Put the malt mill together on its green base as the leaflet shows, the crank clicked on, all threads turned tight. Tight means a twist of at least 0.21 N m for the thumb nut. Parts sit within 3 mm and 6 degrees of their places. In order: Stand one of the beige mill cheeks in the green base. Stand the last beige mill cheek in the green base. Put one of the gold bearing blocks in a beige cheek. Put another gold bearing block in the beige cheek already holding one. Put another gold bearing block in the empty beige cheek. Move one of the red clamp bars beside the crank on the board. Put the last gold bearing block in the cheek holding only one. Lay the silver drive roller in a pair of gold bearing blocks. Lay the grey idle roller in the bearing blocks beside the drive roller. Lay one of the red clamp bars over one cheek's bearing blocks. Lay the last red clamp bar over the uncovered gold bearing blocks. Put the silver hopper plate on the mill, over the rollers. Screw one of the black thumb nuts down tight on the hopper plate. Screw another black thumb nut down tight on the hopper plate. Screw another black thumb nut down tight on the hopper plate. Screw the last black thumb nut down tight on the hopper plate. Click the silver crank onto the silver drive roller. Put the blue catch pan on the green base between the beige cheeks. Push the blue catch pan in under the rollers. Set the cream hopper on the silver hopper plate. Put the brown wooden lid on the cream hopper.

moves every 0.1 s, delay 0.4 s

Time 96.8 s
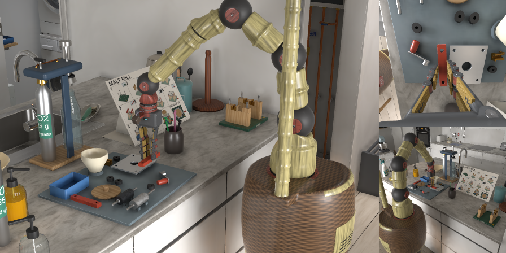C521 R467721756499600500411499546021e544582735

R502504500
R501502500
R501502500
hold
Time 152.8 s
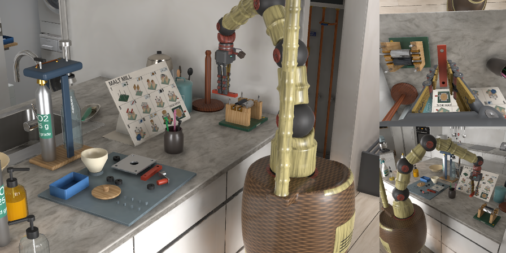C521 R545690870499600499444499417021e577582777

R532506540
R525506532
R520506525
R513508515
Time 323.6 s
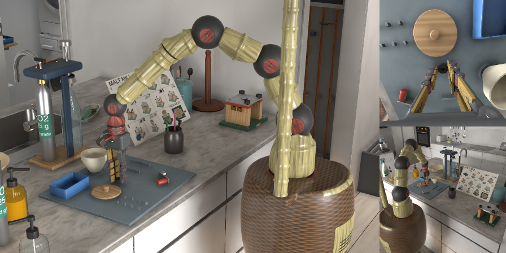C521 R439731734499600500417499556026e522596726

hold
hold
hold
R507492508500497500500
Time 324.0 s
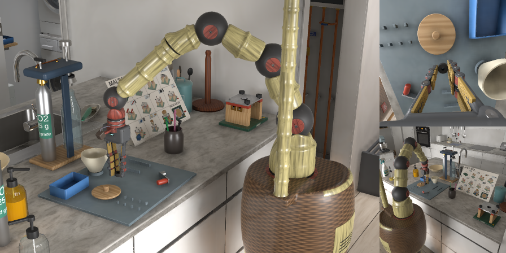C521 R439725734499600500417499556026e525594726

R514486518500493500500
R523477531500488500500
R530472539500483500500
R533467545500478500500
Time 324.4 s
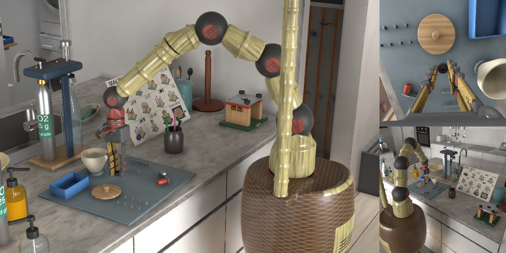C521 R439725734500600500417499555026e525594726

R535465547500475499500
R535465549500472499500
R535466549501470499500
R535467548501468499500
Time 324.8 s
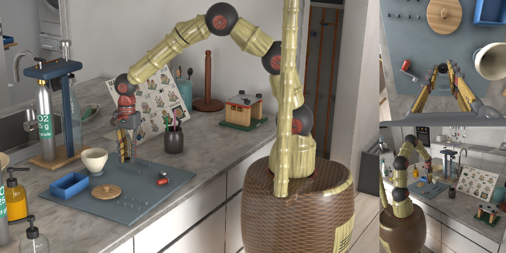C521 R449716748499600500407499537026e533587731

R533467546501467499500
R532469544501468499500
R532471543501468499500
R531477542500467499500
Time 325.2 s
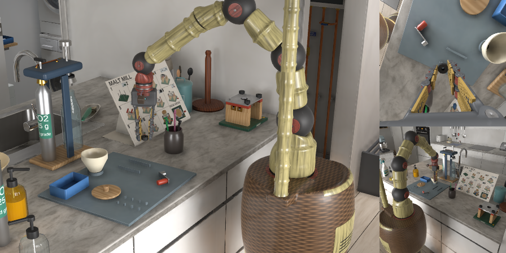C521 R464702769499600499400499496026e547579737

R529482542500467500500
R529489541501468500500
R529494540501468500500
R529498538501468499500
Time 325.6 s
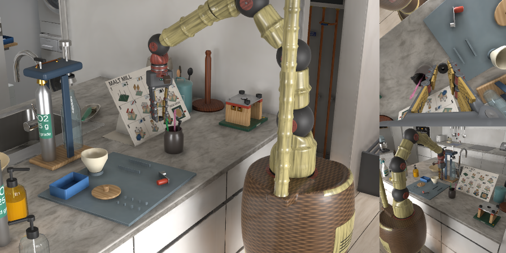C521 R475691785499600499410499456026e558574741

R529499539501468499500
R529499539501467500500
R529499539501467500500
R529499539501468500500
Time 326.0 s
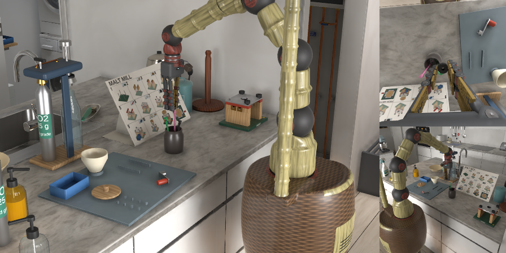C521 R489686805499600499446498416026e564573745

R528499538501468500500
R528501539501468500500
R529502539501468500500
R530504540501468500500
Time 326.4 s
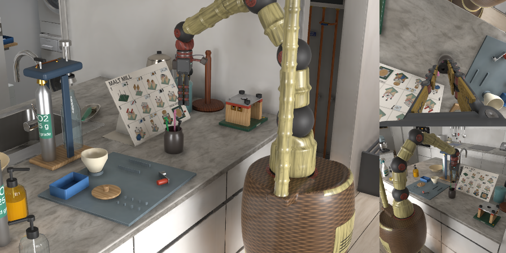C521 R499686819499600499485499401026e566573751

R530506541501467500500
R531507542501467499500
R532507543501468499500
R533508545501468500500
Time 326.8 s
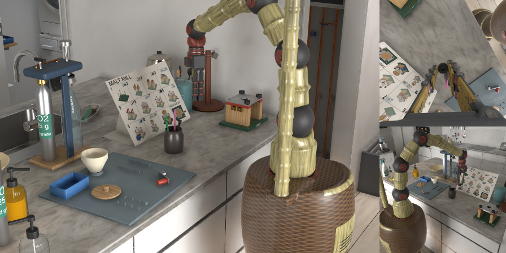C521 R512687838500600499538499407026e568576759

R534509547501468501500
R536509549501469500500
R536509549502471500500
R533508545502475500500
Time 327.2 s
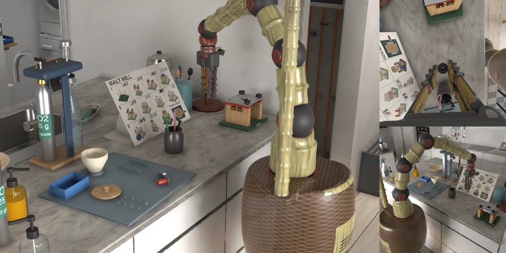C521 R525690857501600499576499435026e569580770

R529507539501479500500
R523507532501485500500
R517508524501489500500
R511508515502493500500
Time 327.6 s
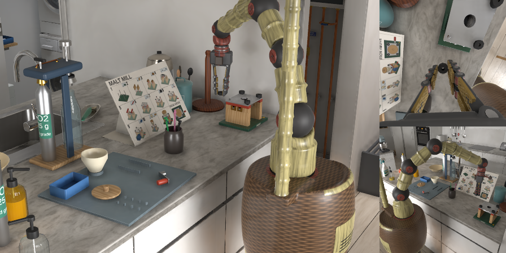C521 R541695879500600499597500474026e573588784

R506507508
R503503502501499500500
R501500499
hold
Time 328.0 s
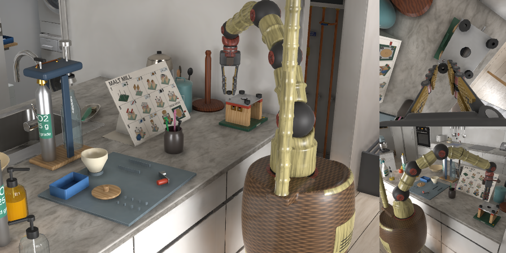C521 R550699892500600499600500495026e576595795

hold
hold
hold
R499498497
hold
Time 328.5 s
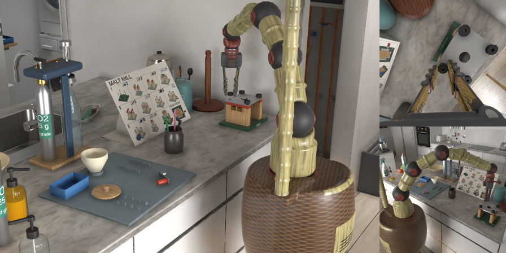C521 R551701894500600500600500497026e576597797

hold
hold
hold
R500500498
R500502498
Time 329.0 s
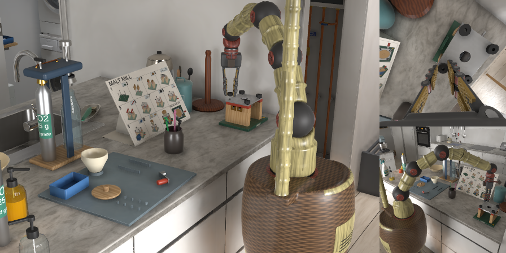C521 R550701893500600500600500497026e576597797

R500503498
R500502498
R500502498
R500503498
R500503499
